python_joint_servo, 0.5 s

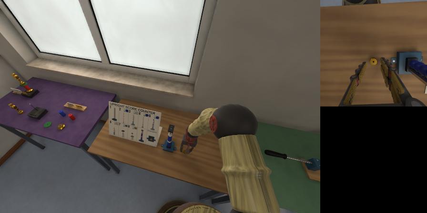R joints -29 23 43 94 0 21 16, 466 244 52, 0 0 -100, -23 97 0, 47. Torso joints 258. Camera 45 233 995, 56 31 -76, 48 -88 0
arm.servo_j([-0.508, 0.393, 0.742, 1.639, 0.001, 0.359, 0.277])
arm.gripper.move(0.047)
torso.move(0.258)

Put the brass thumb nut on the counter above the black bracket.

arm.servo_j([-0.508, 0.438, 0.761, 1.615, -0.002, 0.316, 0.281])
arm.gripper.move(0.019)
